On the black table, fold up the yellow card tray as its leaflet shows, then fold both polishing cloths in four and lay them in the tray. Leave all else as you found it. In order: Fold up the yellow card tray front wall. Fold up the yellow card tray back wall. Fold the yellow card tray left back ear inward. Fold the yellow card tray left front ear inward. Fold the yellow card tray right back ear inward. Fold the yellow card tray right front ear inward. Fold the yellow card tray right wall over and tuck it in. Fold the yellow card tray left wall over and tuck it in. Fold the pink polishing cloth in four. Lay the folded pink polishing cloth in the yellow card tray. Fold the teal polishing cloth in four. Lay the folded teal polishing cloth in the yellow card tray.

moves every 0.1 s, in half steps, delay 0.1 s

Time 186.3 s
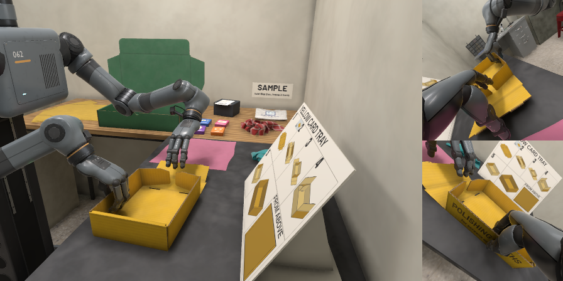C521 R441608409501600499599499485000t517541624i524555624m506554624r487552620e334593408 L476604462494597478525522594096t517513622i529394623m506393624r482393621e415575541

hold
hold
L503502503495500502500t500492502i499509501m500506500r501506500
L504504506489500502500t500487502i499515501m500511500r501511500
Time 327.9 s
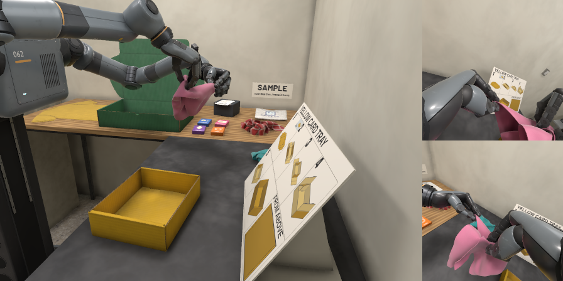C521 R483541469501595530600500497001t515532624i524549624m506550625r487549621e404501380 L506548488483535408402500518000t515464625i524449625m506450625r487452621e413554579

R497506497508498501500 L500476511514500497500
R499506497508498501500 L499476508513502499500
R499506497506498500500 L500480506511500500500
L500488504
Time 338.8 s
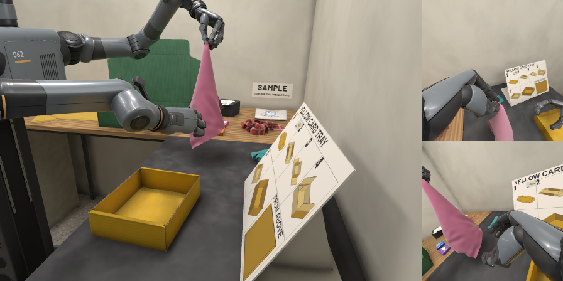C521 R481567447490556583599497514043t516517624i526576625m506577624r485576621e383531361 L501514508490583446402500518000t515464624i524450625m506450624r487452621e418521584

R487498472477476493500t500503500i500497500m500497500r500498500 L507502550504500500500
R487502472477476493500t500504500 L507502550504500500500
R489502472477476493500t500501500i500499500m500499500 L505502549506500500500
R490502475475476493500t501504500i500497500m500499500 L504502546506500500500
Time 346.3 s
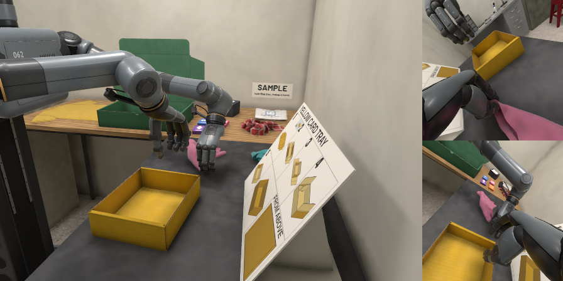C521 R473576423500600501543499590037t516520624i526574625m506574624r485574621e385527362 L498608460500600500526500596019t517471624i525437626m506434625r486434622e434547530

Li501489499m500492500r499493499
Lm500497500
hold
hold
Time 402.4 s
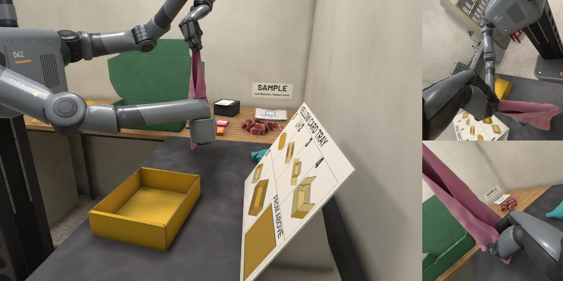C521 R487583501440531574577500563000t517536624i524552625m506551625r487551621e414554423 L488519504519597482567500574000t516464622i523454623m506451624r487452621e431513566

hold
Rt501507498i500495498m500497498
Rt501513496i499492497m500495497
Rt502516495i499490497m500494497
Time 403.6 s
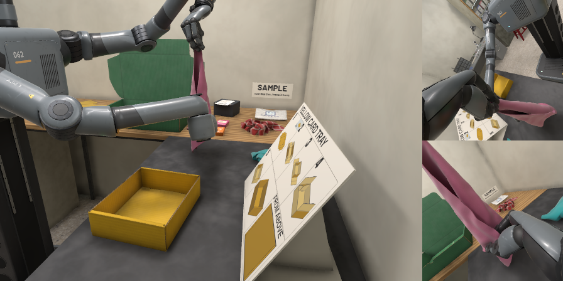C521 R487582498443537574579500561000t516535625i524549624m506548625r487548621e412556416 L490519506519597485560501580000t516464622i523454623m506451624r487452621e430513568

R503490486491506495500 L509502510502482501500
R506488485489508494500 L510502512501480503500
R506486483490508492500 L510502512501480503500
R504486484490508492500 L510502512501478503500
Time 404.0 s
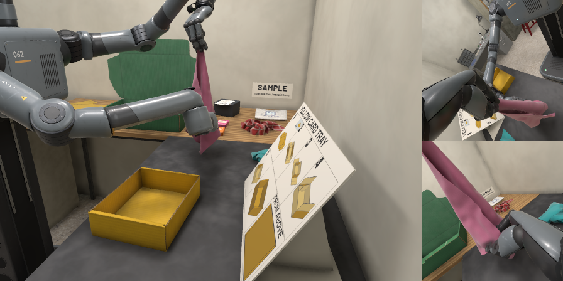C521 R489580495449544574583500556000t516535625i524549624m506548625r487548621e411556409 L492519508520597489548500588000t516464622i523454623m506451624r487452621e429513570

R504486484490508492500 L512502513501476503500
R504484482488508493500 L512504513501476503500
R506482483488508493500 L512506513501476503500
R506480483486510491500 L514506514501474503500
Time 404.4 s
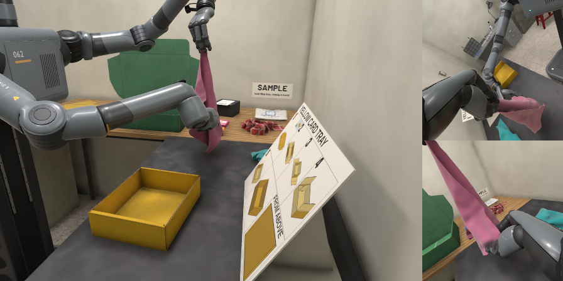C521 R490577491456553573586501551000t516535625i524549624m506548625r487548621e410555403 L495520511519598493532500595000t516464622i523454623m506451624r487452621e427513573

R506482483486510491500 L514504514501472503500
R507482481486510492500 L514502514499472502500
R507482481486510492500 L513502516499472502500
R507482481486510492500 L515504516501472503500
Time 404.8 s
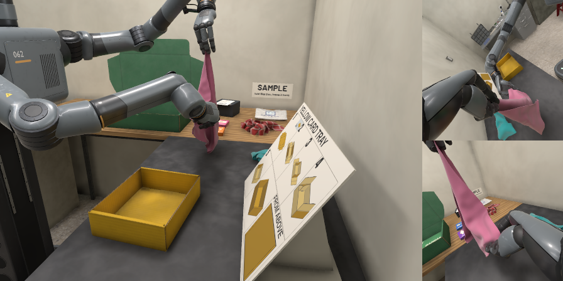C521 R492574487465563570590500545000t516535625i524549624m506548625r487548621e409552397 L498521515518598498512500599000t516464622i523454623m506451624r487452621e425513576

R506480483484510492500 L516506515500472504500
R507480481483510494500 L516506515499470504500
R507478481483512494500 L516506515499470502500
R506478483483512494500 L516506515501470503500e486492514
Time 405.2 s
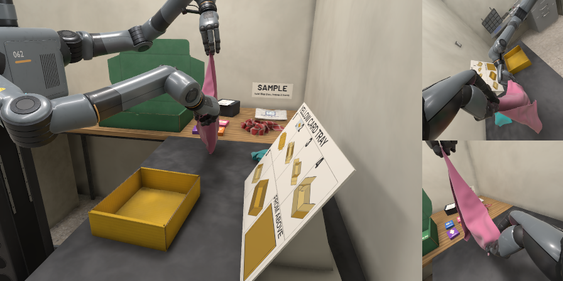C521 R494570483474572564593500537000t516535625i524549624m506548625r487548621e409548393 L501522518516599501490500600000t516464622i523454623m506451624r487452621e424513578

R508476484483510494500 L514508514500470504500
R508478484483510494500 L514508514499470504500
R508478484483512494500 L517510513499468504500
R508476486482512496500e507470492 L517510513499468502500
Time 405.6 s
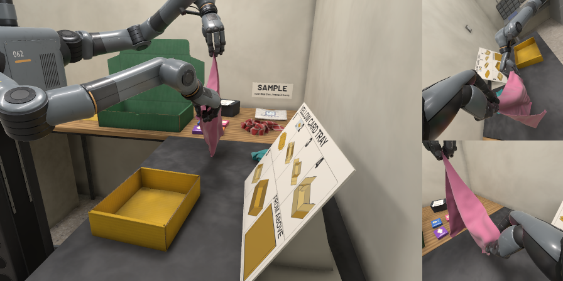C521 R496566479483581556596500529000t516535625i524549624m506548625r487548621e409543391 L505524521512599504468500595000t516464622i523454623m506451624r487452621e422512580

R507476488482510496500 L515510512499470502500
R509474486482510496500 L515510512497470501500
R509474488482510496500 L515510510497470503500
R509474488482512496500 L515512510499470504500
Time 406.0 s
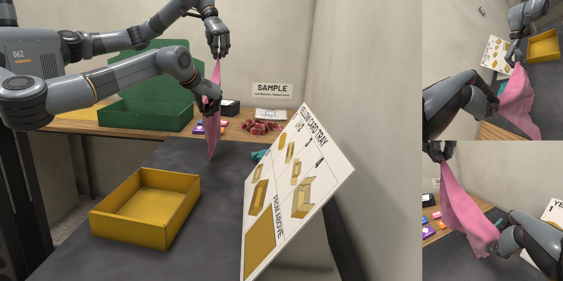C521 R498561476490588546598500521000t516535625i524549624m506548625r487548621e411537390 L508527524509599505447500585000t516464622i523454623m506451624r487452621e421513581

R508474490482512497500 L514512509499470504500
R508476490482510497500 L514512509497470501500
R510474491484510498500 L514512509497472501500
R509474493484510498500 L512512507497474501500
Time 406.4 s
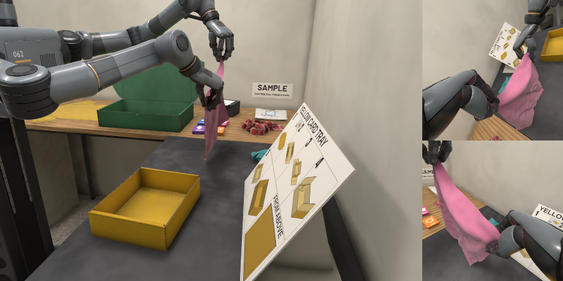C521 R500556473496594535599500513000t516535625i524549624m506548625r487548621e414532392 L511529526505600505430500571000t516464622i523454623m506451624r487452621e420513582

R508476495484510498500 L513512505497474501500
R508478495484510498500 L513512505497474501500
R508476495485508499500 L511512504497474501500
R508476495485508499500 L511512504497474501500
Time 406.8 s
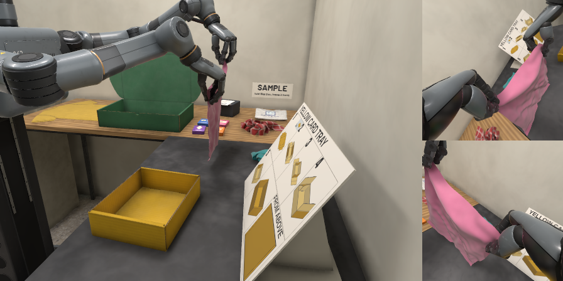C521 R502551472499597524600500506000t516535625i524549624m506548625r487548621e416527396 L514532527503600504417500556000t516464622i523454623m506451624r487452621e420514582

R508478496485510501500 L509512504497476501500
R507480498485510501500 L510512502497478501500
R507480498487508500500 L510512502499478502500
R508480496487506500500 L508510501499480502500
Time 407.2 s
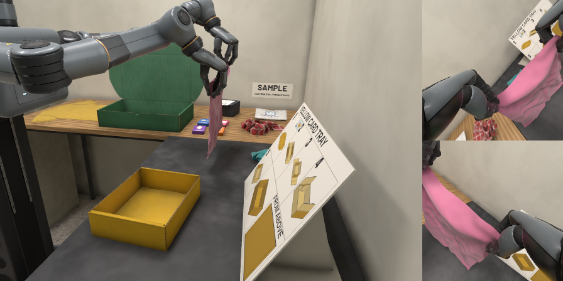C521 R504546471500599514600500499000t516535625i524549624m506548625r487548621e418522400 L516535528501600502409500540000t516464622i523454623m506451624r487452621e421515582

R508482496489506500500 L508508501498482499500e503496497
R506482500489506500500 L506508500498482499500e500496500
R504484500489506500500 L506506502498484499500
R504484501492506499500 L506508502497486501500
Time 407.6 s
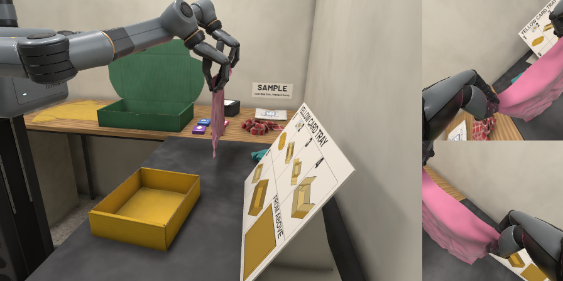C521 R505542470500600506600500494000t516535625i524549624m506548625r487548621e420517405 L518536528501600501404500527000t516464622i523454623m506451624r487452621e421515581

R504488500492506499500 L504508500499486502500
R504490500494504500500 L505506498500488500500
R503494499496502500500 L503502499
hold
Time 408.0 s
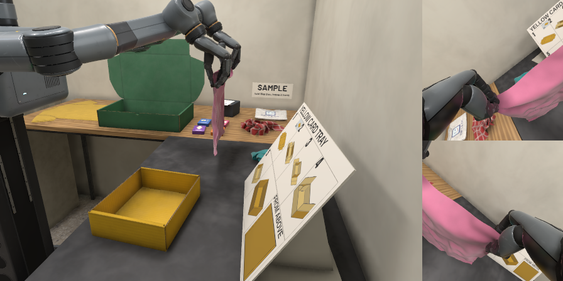C521 R506540470500600500600500491000t516535625i524549624m506548625r487548621e421515407 L519538528500600500402500518000t516464622i523454623m506451624r487452621e422515580

L498498499500500500500
hold
hold
L500500500
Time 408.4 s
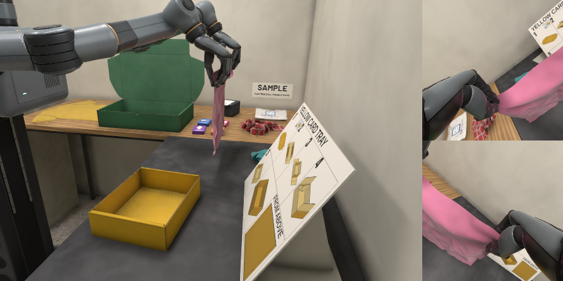C521 R506540470500600500600500491000t516535625i524549624m506548625r487548621e421515407 L519538528500600500402500518000t516464622i523454623m506451624r487452621e422515580

hold
hold
hold
R507500498 L507500498
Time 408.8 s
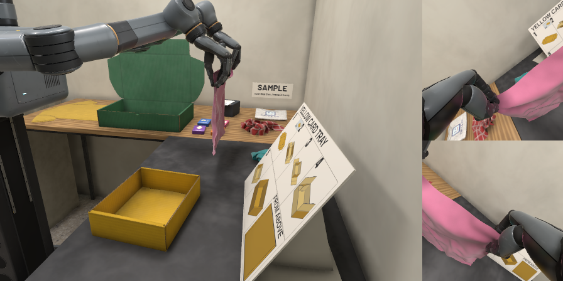C521 R506540470500600500600500491000t516535625i524549624m506548625r487548621e421515407 L519538528500600500402500518000t516464622i523454623m506451624r487452621e422515580

R517500496 L516500497
R521500495 L521500495
R523500496 L525500497
R526500495 L527500495
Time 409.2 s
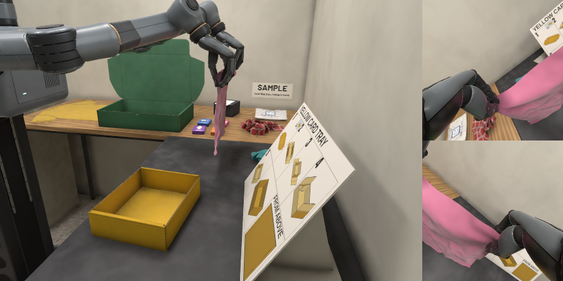C521 R510540469500600500600500491000t516535625i524549624m506548625r487548621e421515410 L523538527500600500402500518000t516464622i523454623m506451624r487452621e424516577

R528498493 L527498495
R530498494 L528500493
R530500494 L530500494
R530502494 L530500494
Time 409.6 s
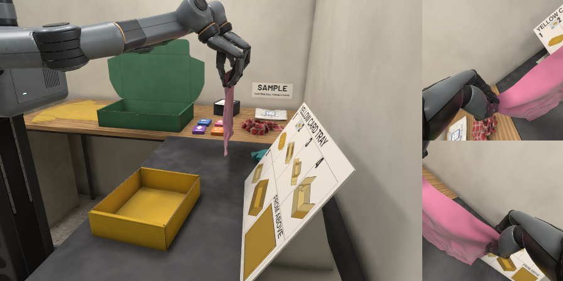C521 R517540468500600500600500491000t516535625i524549624m506548625r487548621e422514415 L529538526500600500402500518000t516464622i523454623m506451624r487452621e429516571

R527504495 L527504495
R525506497 L526508495
R523508496 L523508496
R518508496 L520508497
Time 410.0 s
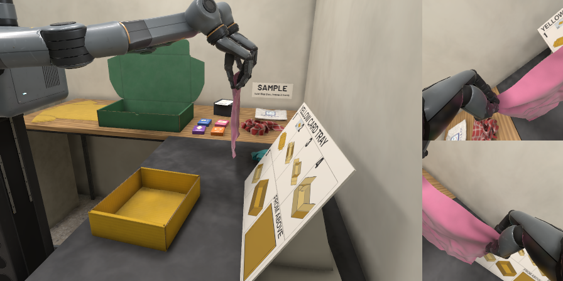C521 R523542467500600500600500491000t516535625i524549624m506548625r487548621e423513421 L535540525500600500402499518000t516464622i523454623m506451624r487452621e432516566

R515506495 L516506497
R510502497 L510504497
R503500499 L503500499
hold
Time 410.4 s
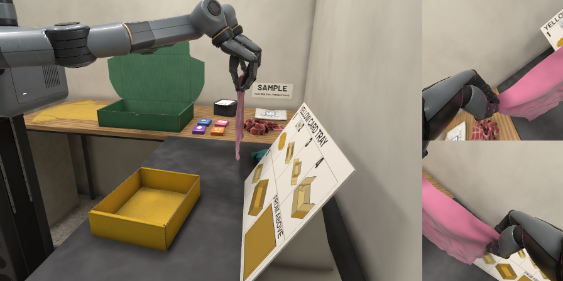C521 R525543466500600500600500491000t516535625i524549624m506548625r487548621e423513424 L537541525500600501402500518000t516464622i523454623m506451624r487452621e433516563

hold
hold
R496510500 L496510500
R493518502 L491518501
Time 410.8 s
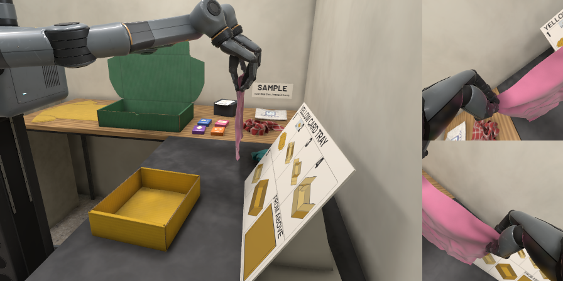C521 R524543466500600500600500491000t516535625i524549624m506548625r487548621e423514423 L537541525500600501402500518000t516464622i523454623m506451624r487452621e433516564

R489524502e500506478 L489522502
R486526503e497510473 L487524501
R484526503 L484526503e489508524
R484526503 L483526504e486504525
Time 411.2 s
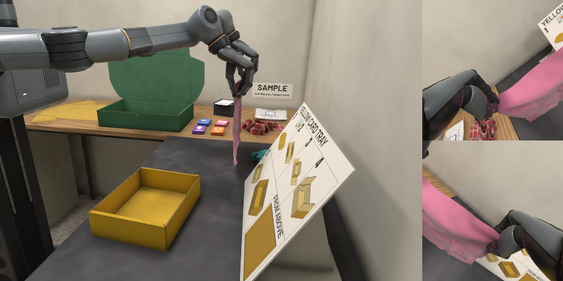C521 R522549467500600500600500491000t516535625i524549624m506548625r487548621e422516418 L534547525500600501402500518000t516464622i523454623m506451624r487452621e431519568

R482526504 L480526503
R477528504 L477528504
R473526503 L474526505
R470526506 L470524506498500499500
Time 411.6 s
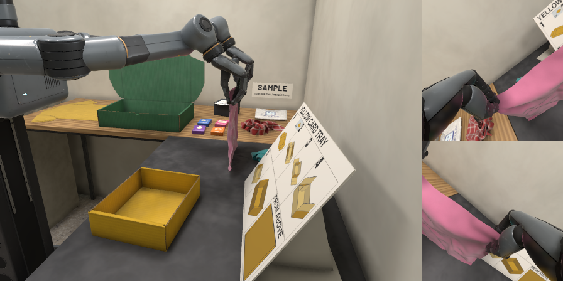C521 R517555468500600500600500491000t516535625i524549624m506548625r487548621e422520413 L530552526500600501402500518000t516464622i523454623m506451624r487452621e427521573

R468524505501500498500 L466524504
R465524508 L464526506499500497500
R462526505499500497500 L463526507
R461526507500500496500 L461526507499500497500
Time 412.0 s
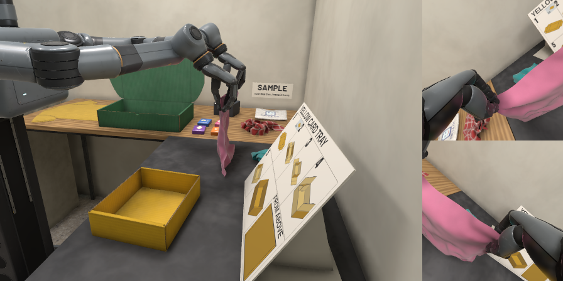C521 R510560469502600500600498490000t516535625i524549624m506548625r487548621e420524407 L522558527502600500402502518000t516464622i523454623m506451624r487452621e421523581

R460528509 L459526508500500496500
R459530508501500498500 L459528508500500496500
R459530508499500497500 L460530509499500497500
R461530507499500497500e488516476 L461532507499500497500
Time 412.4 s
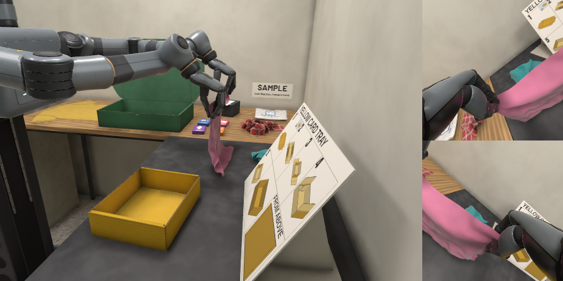C521 R501566471505600500599495490000t516535625i524549624m506548625r487548621e418529401 L514564529505600499402505518000t516464622i523454623m506451624r487452621e414524588

R461532507500500496500e491512479 L461532507499500497500
R461534507 L461532507499500497500
R461534507499500497500 L461532507500500496500
R461532507500498496500 L461534507500500496500
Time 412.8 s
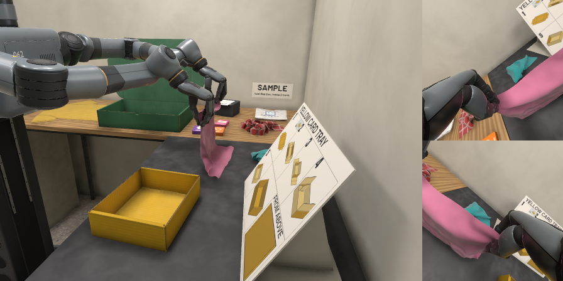C521 R493573472508600499599492490000t516535625i524549624m506548625r487548621e416533397 L506571530508600498402508518000t516464622i523454623m506451624r487452621e407524594

R461534507500500496500 L461534507500500496500
R461534507500500496500 L461534507
R460534509 L461532507499500497500
R461532507499500497500 L460532509500500496500
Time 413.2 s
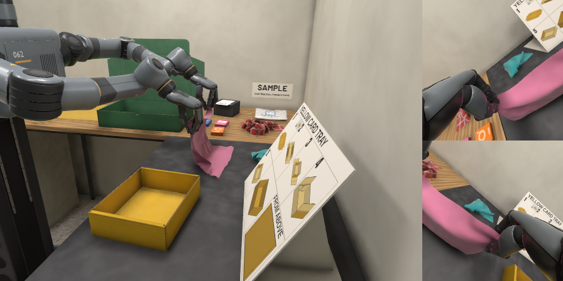C521 R485580474511599499599489491000t516535625i524549624m506548625r487548621e413538395 L497578532511599498402511518000t516464622i523454623m506451624r487452621e400523598

R459532506500500496500 L459532506500500496500
R459530506500500496500 L459530506500500496500
R460530509500500496500e492512493 L460528509500500496500
R460528509500500496500 L461528507499500497500
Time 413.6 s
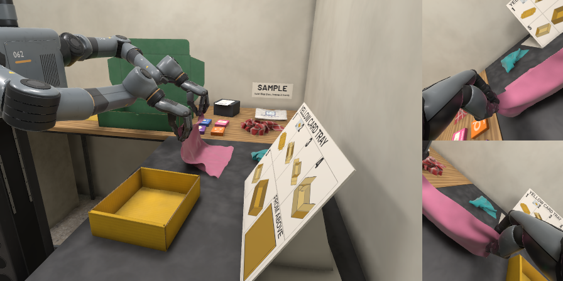C521 R476587475515599499598485491000t516535625i524549624m506548625r487548621e411542393 L489584534515599498403515518000t516464622i523454623m506451624r487452621e393522601

R461526507500500496500 L461528507497500497500
R461526507500500496500 L461528507498500495500
R461526507500500496500 L461524507500500496500
R461524507499500497500 L462522505500500496500e478484507
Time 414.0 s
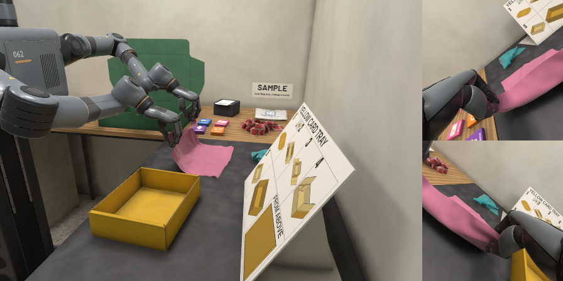C521 R468592477518598499598481490000t516535625i524549624m506548625r487548621e409546392 L481590535518598497403518518000t516464622i523454623m506451624r487452621e387520603

R463522507499500497500 L464522506e481484506
R464520506499500497500 L466520506499500497500e481484506
R466518506500500496500 L465518508499500497500
R466516506 L466516506
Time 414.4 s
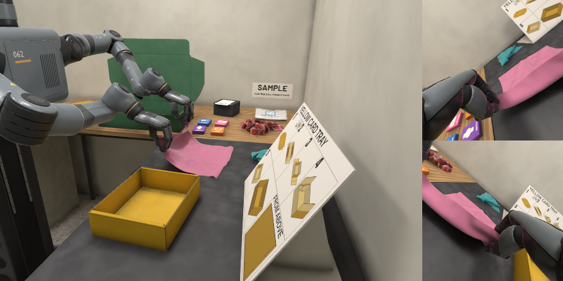C521 R461596478521598498597479490000t516535625i524549624m506548625r487548621e408549392 L473594537521598496404521518000t516464622i523454623m506451624r487452621e383516604

R466514506499500497500 L468514505499500497500
R470512506 L470512506
R473512505499500497500e499506502 L472512507501500498500
R473510505e499504502 L473510505
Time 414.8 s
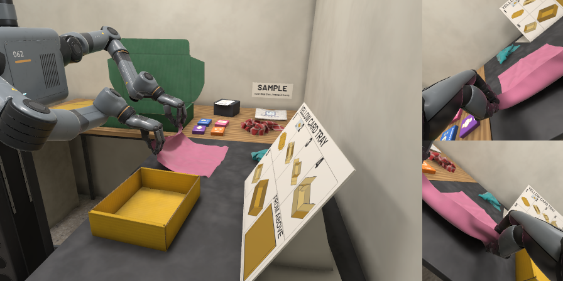C521 R454599480523597498597477491000t516535625i524549624m506548625r487548621e407552393 L466597538522597496404523518000t516464622i523454623m506451624r487452621e380513604

R474508505 L475508503501500498500
R477508504 L479508505
L487506501
R496502500501500498500 L496502500
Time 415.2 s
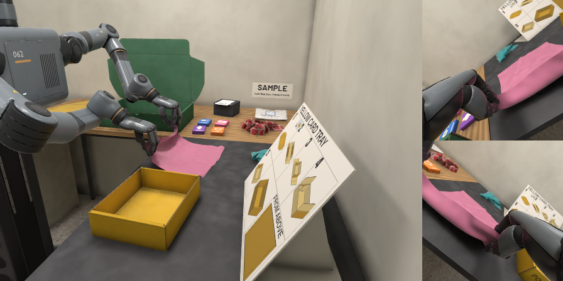C521 R450601480523597498597477491000t516535625i524549624m506548625r487548621e406553393 L462599539523597496404524518000t516464622i523454623m506451624r487452621e379511604

hold
hold
hold
hold
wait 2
